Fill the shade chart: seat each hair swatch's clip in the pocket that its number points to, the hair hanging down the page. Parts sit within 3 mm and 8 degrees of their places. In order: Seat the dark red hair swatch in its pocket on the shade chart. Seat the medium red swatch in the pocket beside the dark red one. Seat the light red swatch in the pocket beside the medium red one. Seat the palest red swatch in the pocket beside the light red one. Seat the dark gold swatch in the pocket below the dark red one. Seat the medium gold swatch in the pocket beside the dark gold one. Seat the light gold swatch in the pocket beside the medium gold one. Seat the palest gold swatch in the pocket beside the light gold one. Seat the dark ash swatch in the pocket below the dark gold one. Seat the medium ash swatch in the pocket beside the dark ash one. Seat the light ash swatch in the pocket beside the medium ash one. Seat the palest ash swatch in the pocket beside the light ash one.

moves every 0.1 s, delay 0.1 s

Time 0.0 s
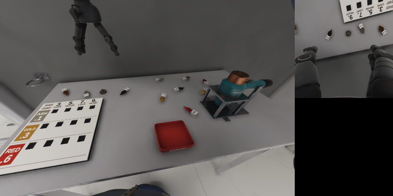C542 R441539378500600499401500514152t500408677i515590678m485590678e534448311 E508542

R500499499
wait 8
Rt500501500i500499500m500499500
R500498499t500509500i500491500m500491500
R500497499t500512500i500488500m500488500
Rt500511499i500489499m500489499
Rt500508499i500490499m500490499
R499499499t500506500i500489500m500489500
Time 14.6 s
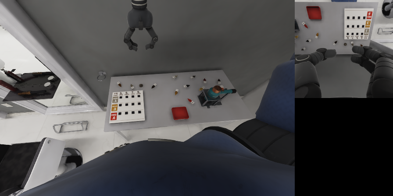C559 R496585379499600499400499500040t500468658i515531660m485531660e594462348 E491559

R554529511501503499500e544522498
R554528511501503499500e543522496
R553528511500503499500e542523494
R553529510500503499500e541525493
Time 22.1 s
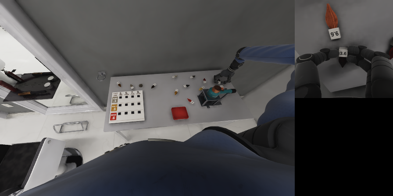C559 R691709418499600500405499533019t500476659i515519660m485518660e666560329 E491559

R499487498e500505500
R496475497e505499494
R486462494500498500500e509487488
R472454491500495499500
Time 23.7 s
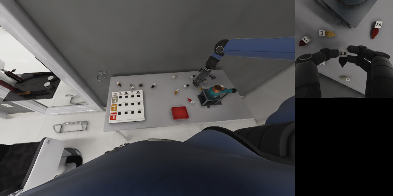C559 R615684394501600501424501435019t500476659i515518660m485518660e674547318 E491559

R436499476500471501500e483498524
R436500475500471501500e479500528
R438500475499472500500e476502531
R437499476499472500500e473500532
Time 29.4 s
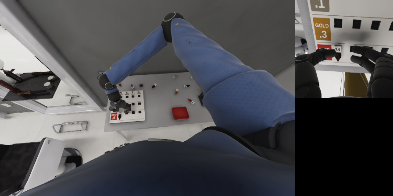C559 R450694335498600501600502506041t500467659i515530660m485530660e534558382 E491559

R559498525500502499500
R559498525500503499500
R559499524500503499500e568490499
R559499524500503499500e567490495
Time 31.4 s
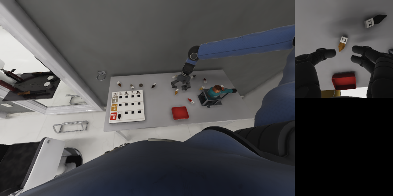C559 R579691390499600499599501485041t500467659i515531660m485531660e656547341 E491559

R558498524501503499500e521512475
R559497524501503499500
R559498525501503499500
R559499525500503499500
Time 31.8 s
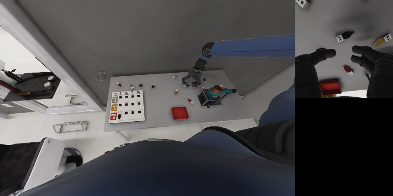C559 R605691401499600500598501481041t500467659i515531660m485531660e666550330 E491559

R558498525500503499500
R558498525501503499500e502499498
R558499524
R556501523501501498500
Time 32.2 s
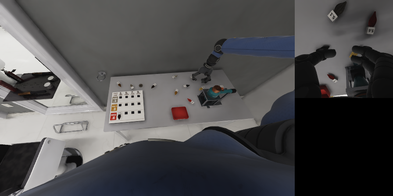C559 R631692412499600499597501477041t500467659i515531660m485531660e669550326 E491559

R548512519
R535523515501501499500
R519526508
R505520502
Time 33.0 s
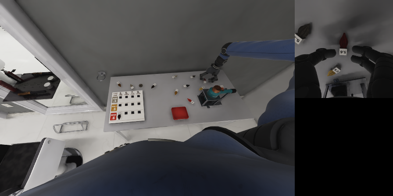C559 R655703421500600500597500475041t500467659i515531660m485531660e665556330 E491559

hold
hold
hold
R498497499
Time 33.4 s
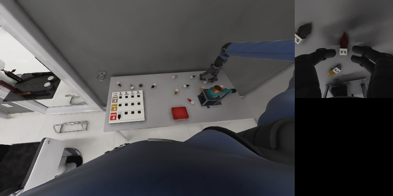C559 R654704421500600500597500475041t500467659i515531660m485531660e665556330 E491559

hold
hold
hold
R499505496t500507500i500495500m500495500
R498510494
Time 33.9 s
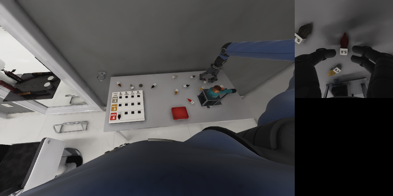C559 R654703422500600500597500475041t500467659i515531660m485531660e665556330 E491559

R499511495i500495500m500495500
R499507498t500503500i500495500m500495500
R499503499i500495500m500495500
R499499499500501500500t500502500i500495500m500495500
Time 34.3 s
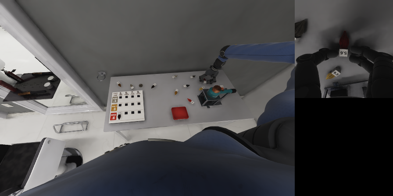C559 R654708420500600500597500475028t500474659i515525660m485525660e665558330 E491559

Rt500503500i500495500m500495500
R499498499500500500500t500504500i500495500m500495500
Rt500500499i500495500m500495500
Rt500500498i500499499m500499499
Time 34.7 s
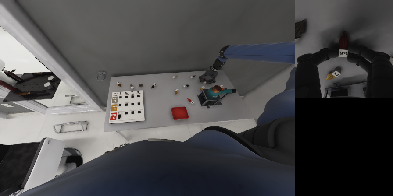C559 R654708420500600500597500474020t500477659i515519661m485520660e664559331 E491559

R499497498t500502497i500498498m500499498
R499488498t500504498
R497476498t500504499i500498499m500498499e502491498
R486463493500503500500e506485494
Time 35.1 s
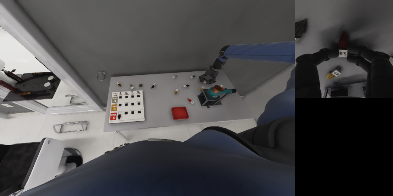C559 R654707420500600500597500474020t500476658i515518660m485519659e665558330 E491559

R472458487500506500500e509485490
R457469480500511500500i500497499e507492492
R445485475499516500500e501499499
R439495473499522500500e497502504
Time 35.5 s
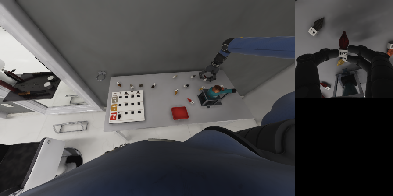C559 R643692415500600501594500466019t500477658i515519660m485519660e670551324 E491559

R438499473499525500500e495505506
R438499472499527501500e494507508
R439499472500527501500e491507512
R440499471499527500500e489509514
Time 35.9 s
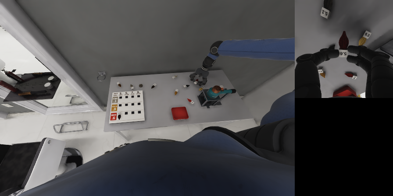C559 R617692404501600500575499434019t500477658i515518660m485519660e669553326 E491559

R439498472499527501500e486509517
R438499473499527501500e483509520
R439499473499527500500e481509522
R440499472499527500500e478510524
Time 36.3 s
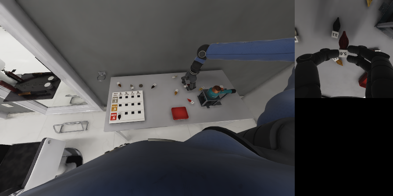C559 R587692391501600499538499408019t500477658i515518660m485519660e660557336 E491559

R439499472500527501500e475510525
R439499472499527501500e473510526
R440498472499527501500e469511527
R439498472499528500500
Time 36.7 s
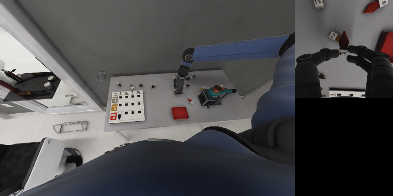C559 R561692380501600498498498400019t500477658i515518660m485519660e648560348 E491559

R439499472499528500500
R440499473499527501500e460515527
R440499472499527501500e458515526
R440498472499527501500e455515525
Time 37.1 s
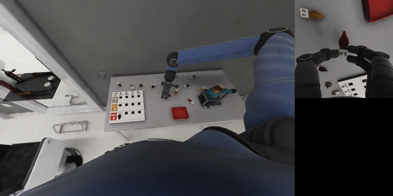C559 R538692370501600497463498407019t500477658i515518660m485519660e635565358 E491559

R439498472499527501500e452515524
R439499472499528500500e449517523
R440499472499527500500e447519520
R439498472500527501500e446516518
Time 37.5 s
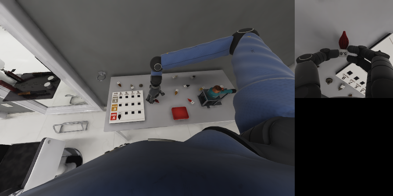C559 R512692358499600497429497430019t500477658i515518660m485519660e613571370 E491559

R440499472500527501500
R440499472499527501500
R440499473499525501500
R440499473500522500500e438514507
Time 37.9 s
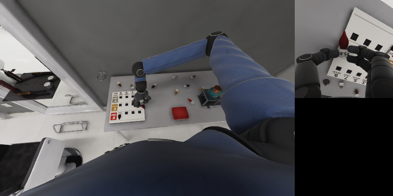C559 R486691346498600497407497464019t500477658i515518660m485519660e587579377 E491559

R441501472500517501500e436509504
R448508475500511501500e439492505
R458515480500507501500e443478505
R474518489e463488501
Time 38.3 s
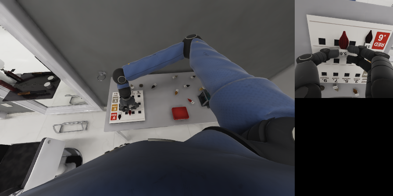C559 R462693335497600497401497490019t500477658i515518660m485519660e558581380 E491559

R490518495e490505498
R499515498
R501508500500500500500
R500503500
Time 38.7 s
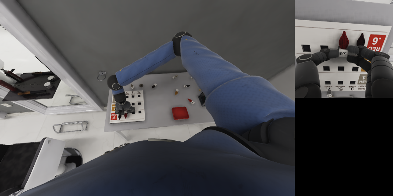C559 R455701333497600497400496493019t500477658i515518660m485519660e548580380 E491559

hold
hold
hold
hold
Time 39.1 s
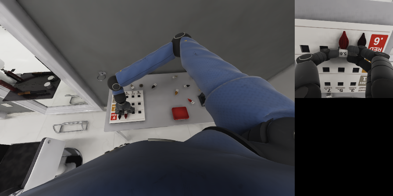C559 R455702333497600497400497493019t500477658i515518660m485519660e547581380 E491559

hold
hold
R500500499
hold
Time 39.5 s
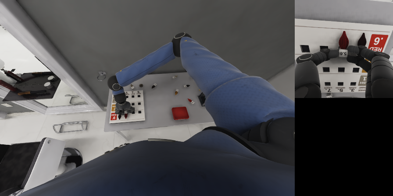C559 R455702333497600498400497493019t500477658i515518660m485519660e547581380 E491559

hold
hold
R500501499500501501500
R501504500500501502500
R501504500
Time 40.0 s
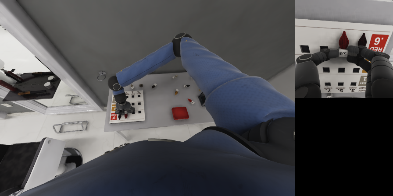C559 R455703333496600498400496493019t500477658i515518660m485519660e548581380 E491559

R501504500
R499504499
R499504498
hold
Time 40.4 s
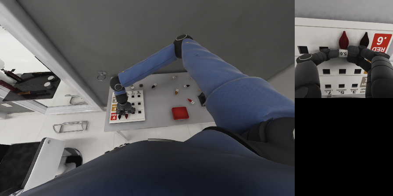C559 R455705333495600497400495494019t500477658i515518660m485519660e550583379 E491559

hold
hold
Rt500502500
Rt500501500i500499500m500499500
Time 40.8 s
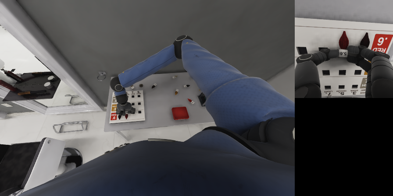C559 R455706333495600497400495494019t500477658i515518660m485519660e550583379 E491559

Rt500499500i500501500m500501500
R499499499t500498500i500502500m500502500
Rt500496500i500504500m500504500
R499497499t500495500i500505500m500505500
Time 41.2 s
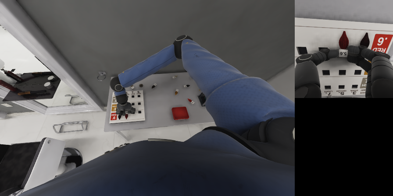C559 R455706333495600497400495494022t500475659i515520660m485520660e550583379 E491559

R500489499t500492500i500510500m500510500
R503479500t500495500m500508500
R516470502500499500500
R531468504500498500500e535474506
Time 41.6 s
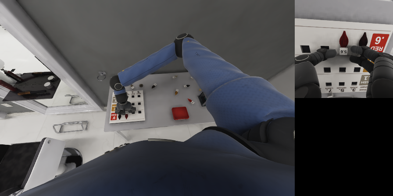C559 R457700333495600498400495493039t500468659i515529660m485530660e554578381 E491559

R547478507500496500500e550478503
R557491509500494499500e559486499
R561497510500493499500e564491494
R560499510500492499500e564492490
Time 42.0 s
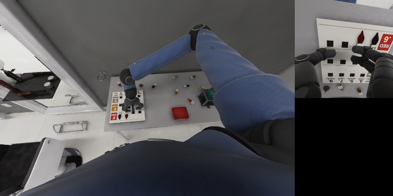C559 R475692336495600498401494488040t500468659i515530660m485531660e571571381 E491559

R560500509500491498500e565490488
R561500509501491498500e567491484
R561499509501492499500e569490479
R560499509500492499500e567489475
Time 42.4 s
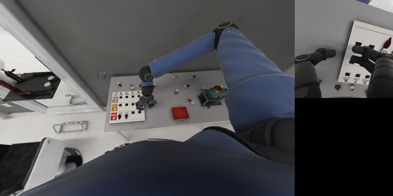C559 R502692341496600498403496475040t500468659i515530660m485531660e599567376 E491559

R561499510500492498500e566488472
R560499510501492498500e565490468
R560499510501492499500e565491462
R561499509501492499500e562490458
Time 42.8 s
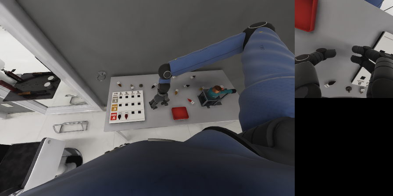C559 R529692345497600498407497463040t500468659i515530660m485531660e627563363 E491559

R562499509501491498500e559490456
R560499510501491499500e555490453
R560499510501492499500e551490451
R561499509501492498500e549493449
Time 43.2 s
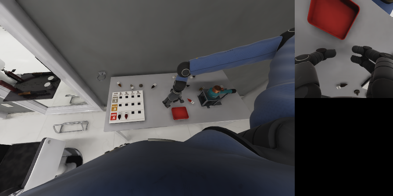C559 R555692349498600499413497451040t500468659i515530660m485531660e653558344 E491559

R561498510501492499500e544492447
R561500509501492499500
R561501510501492499500
R559504509501493499500
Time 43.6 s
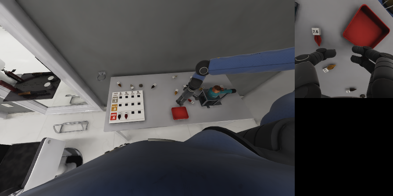C559 R582692354499600499420498440040t500468659i515530660m485531660e672555322 E491559

R548514507501496499500
R535524505e509504483
R518525503500499499500
R506519501
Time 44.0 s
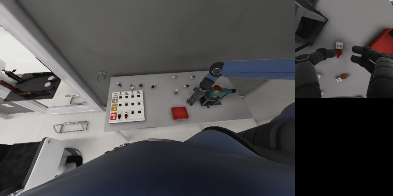C559 R603699358499600499424499435040t500468659i515530660m485531660e680555308 E491559

R500510499501500499500
R499502499
hold
hold
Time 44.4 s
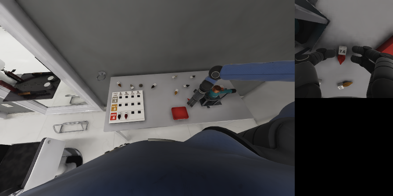C559 R606705358500600500424500435040t500468659i515530660m485531660e680557308 E491559

hold
hold
R498498500
hold
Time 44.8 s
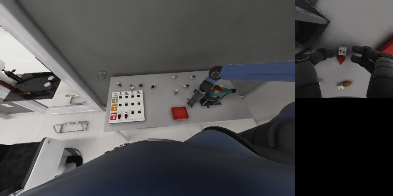C559 R606705358500600500424500435040t500468659i515530660m485531660e680557308 E491559

hold
hold
R499503501t500506500i500495500m500495500
R499508503
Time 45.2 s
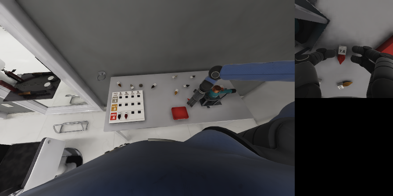C559 R605705358500600500424500435038t500469659i515530660m485530660e679557309 E491559

R499509502t500505500i500495500m500495500
R499506500t500503500i500495500m500495500
R500502499i500495500m500495500
Rt500502500i500495500m500495500
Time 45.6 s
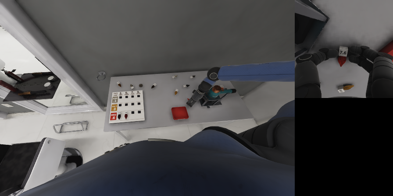C559 R605709359500600500424500435027t500474659i515524660m485524660e678558310 E491559

Rt500503500i500495500m500495500
Rt500504500i500495500m500495500
Rt500499500i500499500m500495500
Rm500499500
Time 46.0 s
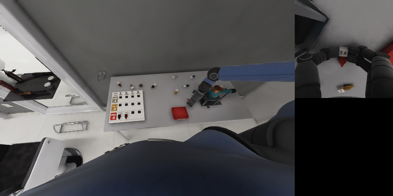C559 R605708359500600500424500435020t500476659i515520661m485519660e678558311 E491559

R499499499t500502498i500498498
Rt500505498i500497498m500500499
Ri500497499m500499499
Rm500498499
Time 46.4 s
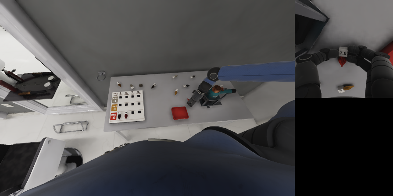C559 R605709359500600500424500435020t500476658i515519660m485518660e678558310 E491559

Ri500497499
hold
hold
R499489498
R497477498500499499500
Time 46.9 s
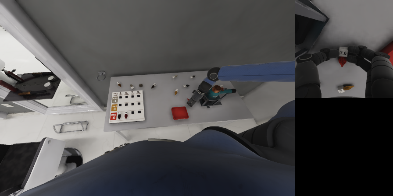C559 R605709359500600500424500435020t500477658i515519660m485518660e678558311 E491559

R487465496500495499500e503489497
R474460494500490500500e498486505
R458470492500481500500
R445484489500472499500
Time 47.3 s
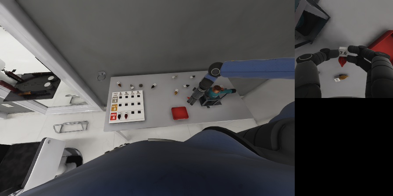C559 R600696358500600501430500429019t500477658i515519660m485518660e679554310 E491559

R438494487500467499500
R437498487500465499500e465503551
R437499487500464500500e458502552
R438498487500464500500e456503550
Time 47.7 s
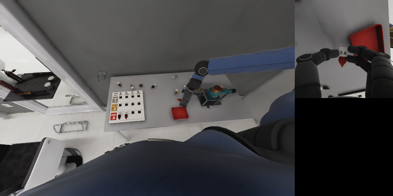C559 R572692353501600501476501403019t500477658i515519660m485518660e661554336 E491559

R438498486500464500500e454507547
R438498487501465501500e450506544
R438499487501465501500e446506542
R438499487500465500500e443506541
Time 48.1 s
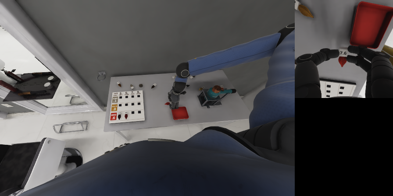C559 R549691348500600502524502403019t500477658i515519660m485518660e644556352 E491559

R438498487500465501500e442506535
R438499486500464501500e441506532
R439498487500465501500e439504528
R439499487500465501500
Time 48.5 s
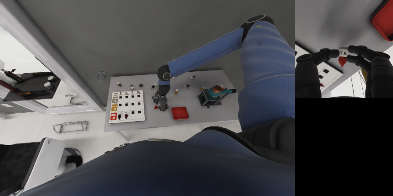C559 R522692343498600501571502429019t500477658i515519660m485518660e616558370 E491559

R439499487501465501500
R438499488501465501500e436503517
R438499487500467501500e436501513
R440501487500471501500e441504509
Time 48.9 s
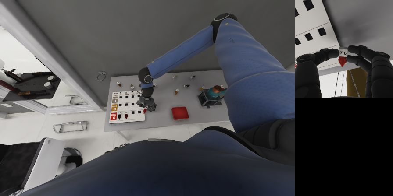C559 R496692338497600500597503475019t500477658i515519660m485518660e585560380 E491559

R448509489500480501500e449511504
R459516491500488501500
R475519494
R490518497
